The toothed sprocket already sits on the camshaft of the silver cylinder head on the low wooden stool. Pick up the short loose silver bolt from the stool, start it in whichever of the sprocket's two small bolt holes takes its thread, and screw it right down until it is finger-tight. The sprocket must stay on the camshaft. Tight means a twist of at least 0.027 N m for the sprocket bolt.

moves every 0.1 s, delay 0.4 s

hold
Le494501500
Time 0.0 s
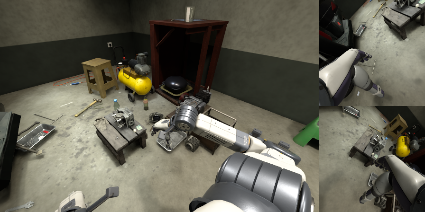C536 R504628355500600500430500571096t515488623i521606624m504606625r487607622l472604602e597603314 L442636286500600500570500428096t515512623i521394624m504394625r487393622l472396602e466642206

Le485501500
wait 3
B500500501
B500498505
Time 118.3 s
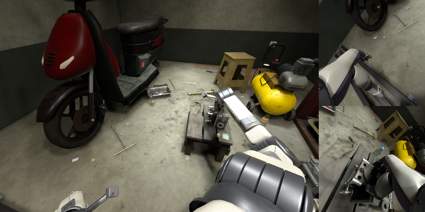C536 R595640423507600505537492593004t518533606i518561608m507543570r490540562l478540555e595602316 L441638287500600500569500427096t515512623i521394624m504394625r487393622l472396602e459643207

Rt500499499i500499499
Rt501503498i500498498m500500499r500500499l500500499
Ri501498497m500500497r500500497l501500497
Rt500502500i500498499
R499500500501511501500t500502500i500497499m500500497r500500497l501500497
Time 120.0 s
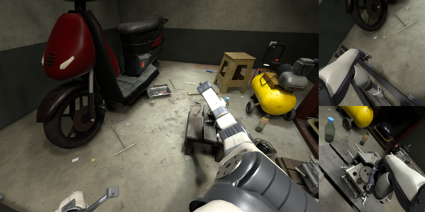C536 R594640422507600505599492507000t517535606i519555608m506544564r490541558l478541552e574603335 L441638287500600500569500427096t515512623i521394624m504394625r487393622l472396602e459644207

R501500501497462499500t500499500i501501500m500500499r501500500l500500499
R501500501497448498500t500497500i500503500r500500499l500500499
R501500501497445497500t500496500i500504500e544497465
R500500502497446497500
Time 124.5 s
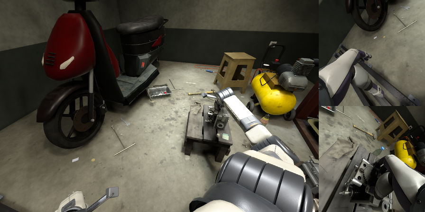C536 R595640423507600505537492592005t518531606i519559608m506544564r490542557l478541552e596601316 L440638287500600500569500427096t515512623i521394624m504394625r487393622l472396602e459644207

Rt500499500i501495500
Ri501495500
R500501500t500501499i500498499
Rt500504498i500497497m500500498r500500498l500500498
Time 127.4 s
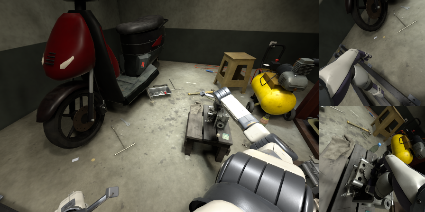C536 R595640423508600504542493591006t518531606i519559608m507545563r490542557l478541551e595600318 L441638287500600500569500427096t515512623i521394624m504394625r487393622l472396602e459644207

Rt500505500i501495500m500500507r500498507l500499506
Rr500499506l500499505
R500501500i501494500
Rt500498500i500494500
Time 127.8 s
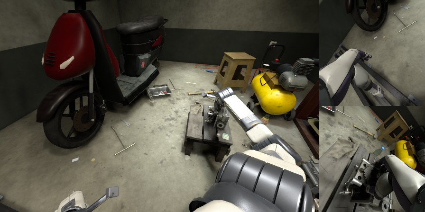C536 R595640423507600505537493593005t517532606i518561608m507544568r490542559l478541554e597600316 L441638287500600500569500427096t515512623i521394624m504394625r487393622l472396602e459644207

Rt500499499i500499499
Rt501502498i501497497m500500498r500500499l501500499
Rt501505498i501497497m500500497r500500497l501500497
Rt500502499i500498499m500500497
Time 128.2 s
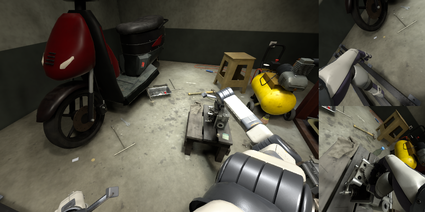C536 R595640423507600505537493592000t517534607i519555609m507543575r490540566l478539560e597600316 L441638287500600500569500427096t515512623i521394624m504394625r487393622l472396602e459644207

R500500499501511500500t500502499i500498499m500500497r500500497l500500497
R500500499502530501500m500500497r500500497l500500498
R500500499503546502500m500500497l500501498
R500500499504553503500i501497499m500500497r500501498l500501498
R499500498504555503500t501503499i501496498m500500497r500501498
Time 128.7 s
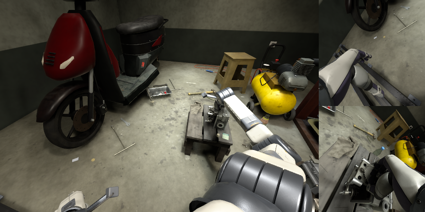C536 R595640423507600505538493592000t517534606i519555608m507544572r490540563l479539557e597600316 L441638287500600500569500427096t515512623i521394624m504394625r487393622l472396602e459643207

R499500499503554502500m500500497l500501498
R499499499502542501500t501504498i501495497m500500497r499501498l500501498
R499499499501521500500t501505498m500501498r499501498l500501498
Ri501494497m500501498r500501498l500501498
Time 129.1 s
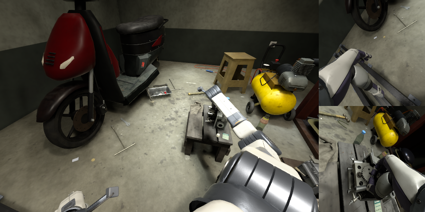C536 R595640423507600505580492559000t517535606i519555608m507544568r490540561l479540555e588603324 L441638287500600500569500427096t515512623i521394624m504394625r487393622l472396602e459643207

Rt500503499i500496498r500501498
R500500500500500500500t500501499i500498499r500501499
R500500500500497500500m500500501l500500501
R501500501499480499500t500501500i500499500m500500501r500500501l500500501e522500486
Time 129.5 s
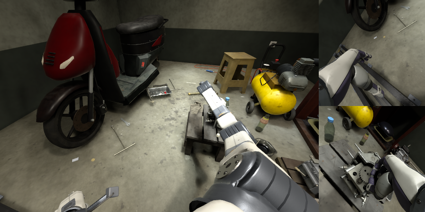C536 R594640422507600505599492507000t518535606i519555608m507544564r490542558l478541552e575602335 L441638287500600500569500427096t515512623i521394624m504394625r487393622l472396602e459643207

R501500501497461498500t500499500i500501500
R501499501496449498500t500497501i500503500
R500500501496445498500t500496500m500500499
R501500502496445497500t500497500l500500499
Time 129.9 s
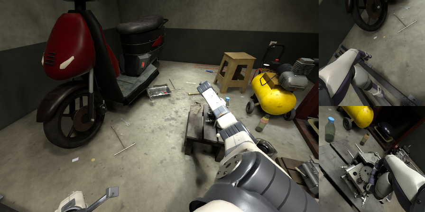C536 R594640422507600505599492510000t518535606i519555608m507545564r490543557l478542552e575602335 L441638287500600500569500427096t515512623i521394624m504394625r487393622l472396602e459644207

R501500502497451497500
R501499501499468499500
R500499500500487500500
Rt500502500i500503500m500499505r500498503l501498503
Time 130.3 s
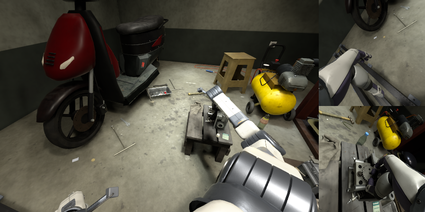C536 R595640423507600504575492565004t518532606i519558608m507545564r490542558l478542552e590601323 L441638287500600500569500427096t515512623i521394624m504394625r487393622l472396602e459644207

Ri499503500m500499507r500498504l500499503
Rm500499507r500500504l500499504
Rt500505500i500495500m499500507r500500506l501499506
hold
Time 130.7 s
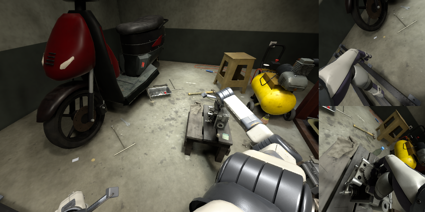C536 R595640423507600505538493592005t518531606i519558608m507545563r490542558l478542551e597600316 L441638287500600500569500427096t515512623i521394624m504394625r487393622l472396602e459644207

Rt499500501i500495500r500499503
Rt500498500i501495500
Rt500500499i500498499
Rt501504497i501497497m500500498r500500498l500500498
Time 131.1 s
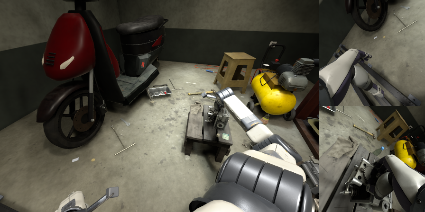C536 R595640423507600505538493592001t518534606i518558608m506543573r490541564l478540558e597600316 L441638287500600500569500427096t515512623i521394624m504394625r487393622l472396602e459644207

Ri500497497m500500497r500500497
Rt500502499i500498499m500500497r500500497l501500497
R500500500501510501500t500502499m500500497r500500497
R500500499502529502500t500502500m500500497r500500497l500500498
R500500499503546502500i501497499m500500497l500500498e479504522
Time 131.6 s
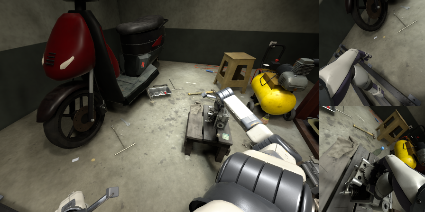C536 R595640423507600505538493592000t518534606i519555608m506544573r490540565l479539559e597600316 L441638287500600500569500427096t515512623i521394624m504394625r487393622l472396602e459644207

R500500499504553502500t500503499m500500497r500501498l500501498
R500500499504556502500i500496498m500500497
R499500498504555503500t500505498i500496498r500501498l500501498
R499500499502542502500t501505498m500500497r500501498
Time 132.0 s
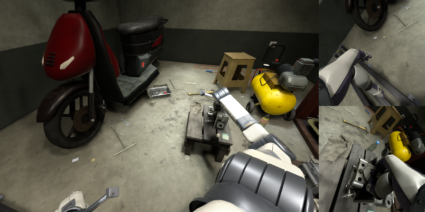C536 R595640423506600505560492580000t518535606i519556608m506544569r490540561l479539556e595601318 L440638287500600500569500427096t515512623i521394624m504394625r487393622l472396602e459644207

R499500499501521500500t501506497i501495497r500501498l500501498
Rt501505498i501496498m500501498r499501498l500501498
Rt500502499i500498499
Rm500500501r499500500l500500501
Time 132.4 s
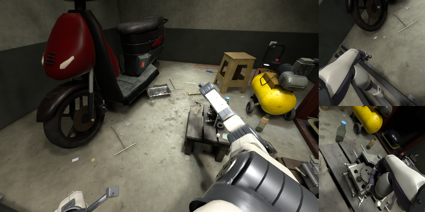C536 R595640423506600506597492525000t517535606i519555608m506544566r490541560l479540554e581602331 L441638287500600500569500427096t515512623i521394624m504394625r487393622l472396602e459643207

R500500500499497500500r500500501
R501500501498480499500t500501500i500499500m500500501l500500501
R501500501497461498500t500499500i500501500m500500499r500500499l500500499
R501500501496449498500t500497501i500503500r500500499
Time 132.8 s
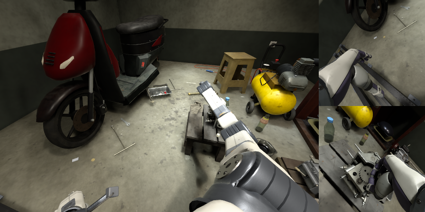C536 R594640422507600505599492507000t518535606i519555608m506545564r490542557l478542551e575601335 L441638287500600500569500427096t515512623i521394624m504394625r487393622l472396602e459643207

R501500502496445498500t500496501e543494465
R501499502497444498500t500497500
R500499501497450498500i500501500
R500499501499469498500
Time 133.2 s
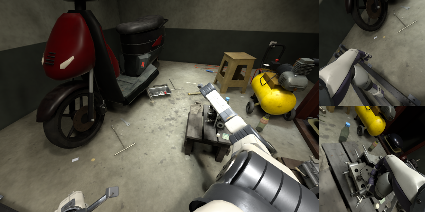C536 R595640423508600505591491540001t518534606i519556608m506544564r490542557l478541552e582602330 L441638287500600500569500427096t515512623i521394624m504394625r487393622l472396602e459644207

R500499501500487499500t500501500i500503500m500500502r500500502l501500501
Rt500502500m500500506l501499504
Rm500500506r500499506l500499503
Rm500500506l501497504
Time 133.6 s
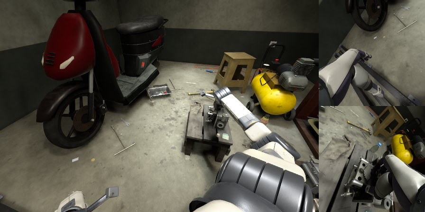C536 R595640423507600504542493591005t518531606i519559608m506544564r490542557l478541552e596599318 L440638287500600500569500427096t515512623i521394624m504394625r487393622l472396602e459643207

Rt499505500i500494499m500500506r500499506l501499505
Rm500500504l501499504
Rt499499500i500495500
Rt500498500i500495500l500500501
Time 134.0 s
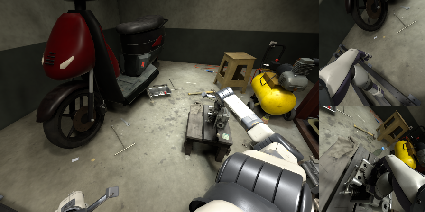C536 R595640423508600505537493593005t518533606i519561608m506544570r490541561l478540555e597599316 L441638287500600500569500427096t515512623i521394624m504394625r487393622l472396602e459643207

R501501500t500500499i500499499
Rt501504498i501498498m500500499r500500499l500500499
Ri501497498m500500497r500500497l501500497
Rt500502499i500499499
R500500500501511501500i500498500m500500497r500500497l501500497
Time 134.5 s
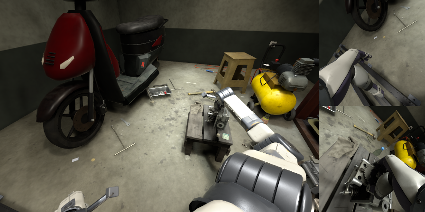C536 R595639423508600505537492593001t517533607i519555608m506544574r490540566l479539559e597599316 L441638287500600500569500427096t515512623i521394624m504394625r487393622l472396602e459644207

R500500499502530502500i500498499m500500497r500500497
R499501499503546503500m500500497l500501498
R499501499504554503500t500502500i500497499m500500497r500501498
R499500499504555502500t501503499m500500497r500501498l500501499
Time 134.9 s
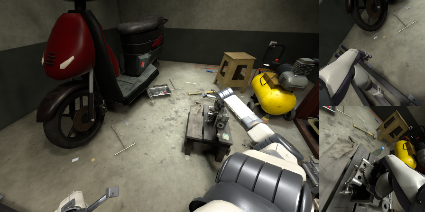C536 R595640423507600505538493592000t517535606i519555607m506544571r490540563l479539557e597599316 L441638287500600500569500427096t515512623i521394624m504394625r487393622l472396602e459643207

R499500498503553502500i501496499r500501498l500501498
R499500499502541502500t501504498i501496498m500500497r500501497
R499500499501522501500t501505497i501496497l500501498
R500500500500506500500t500504498m500501498r500501498
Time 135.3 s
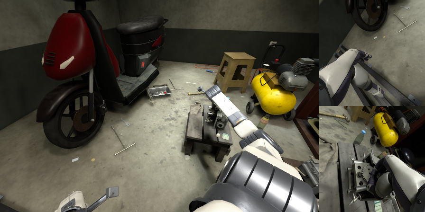C536 R595640423506600506586492551000t517535606i519555608m506544567r490541561l479540555e589601324 L441638287500600500569500427096t515512623i521394624m504394625r487393622l472396602e459644207

R500500500t500502499i500498499
Rm500500501r499500500
R500500500500497500500t500501500i500499500r500500501l500500501e506498498
R501500501499480499500m500500501
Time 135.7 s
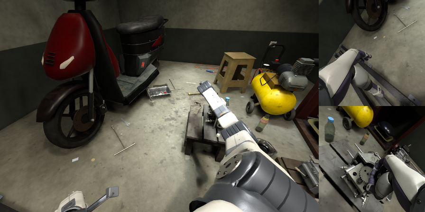C536 R594640422507600505600493507000t518535606i519555607m506544564r490542558l478541552e576601335 L441638287500600500569500427096t515512623i521394624m504394625r487393622l472396602e459643207

R501500501497461498500t500499500i500500499m500500499r501500500l500500499
R501500501496448497500t500497500i500503499r500500499l500500499
R501500501496445497500t500497500
R500500502496446497500
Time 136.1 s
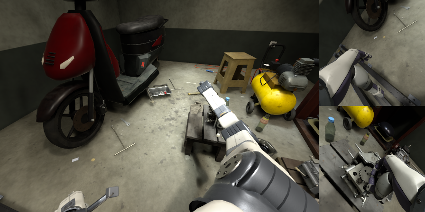C536 R594640422507600505599493510000t517535606i519555608m506544565r490542558l478541552e576600335 L441638287500600500569500427096t515512623i521394624m504394625r487393622l472396602e459643207

R500499502497450498500t500498500
R500499501499468499500
R501499500i500501500m500500501r500500501l500500501
Rt500502500i500502500m500499505r500499504l500500503
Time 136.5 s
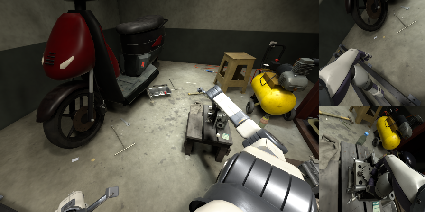C536 R595640423507600504576492565003t517532606i519558607m507544564r490542557l478541552e591600323 L441638287500600500569500427096t515512623i521394624m504394625r487393622l472396602e459644207

Ri499502501m500499507l500499503
R500500500500499500500m500499507l500500503
Rm500500505r500500502l501498504
R500500500500500500500m500500502r500500502
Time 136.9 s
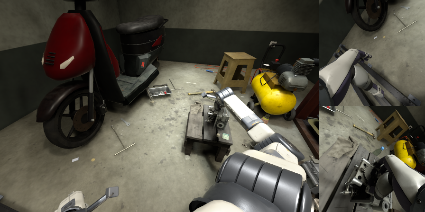C536 R595640423507600505538492592006t517531606i519559607m506544564r490542558l478541552e598599316 L441638287500600500569500427096t515512623i521394624m504394625r487393622l472396602e459643207

Rt500504501i501495500m500501502r500499505l501499504
hold
Rt500500501i501495500
Rt500498500i500495500
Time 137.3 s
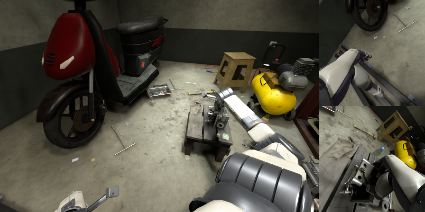C536 R595640423507600505537492593004t517533606i518561608m507543572r490541561l478540556e598599316 L441638287500600500569500427096t515512623i521394624m504394625r487393622l472396602e459643207

Rt501501498i500498498
R500501500t501504497i501497497m500500498r500501498l500500498
Rm500500497r500500497
Rt500503499i500498499m500500497l501500497
R500500500501511501500m500500497r500500497
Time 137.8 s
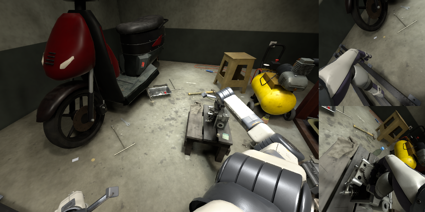C536 R595639423507600505537492592001t517533607i519556609m507544574r490540566l479539560e598599316 L441638287500600500569500427096t515512623i521394624m504394625r487393622l472396602e459643207

R500500499502530502500m500500497r500500497l500500498e489501512
R500500499503546502500m500500497l500500498
R500500499503553502500i500497499r499501498
R500500499504555502500t501503499i501496499m500500498l500501498
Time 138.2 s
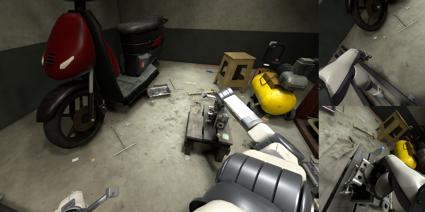C536 R595640423507600505537493592000t518535605i519555607m507544571r490540564l479539558e598599316 L441638287500600500569500427096t515512623i521394624m504394625r487393622l472396602e459643207

R499500499504554503500t501504498i501496498m500501498r500501498
R499500499503542502500t501505498i501496498m500500497r500501498l500501498
R499500499501522501500m500500497r500501497l500501498
Rt501506498i501495497m500501498l500501498
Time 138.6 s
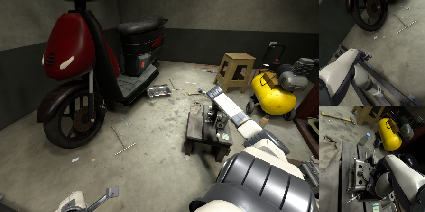C536 R595640423507600505580492560000t517535606i519555608m507544568r490540561l479539555e590600324 L441638287500600500569500427096t515512623i521394624m504394625r487393622l472396602e459644207

Rt500504498i500497498r500501498l500501498
Rt500502499i500498499r500501500l501500500
R500500500499497500500m500500501
R501500501498481499500t500501500i500499500r500500501l500500501
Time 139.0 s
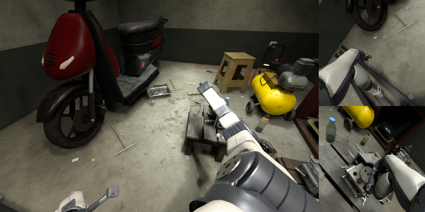C536 R594640422507600506599493507000t518535606i519555608m507544564r490542558l478541553e576600335 L441638287500600500569500427096t515512623i521394624m504394625r487393622l472396602e459644207

R501500501497462498500t500499500i500501500m500499500r500499500
R501500501497449497500t500497500i500503499m500500499
R501500501496445497500t500497500
R501499501496445497500i500502500e536492469
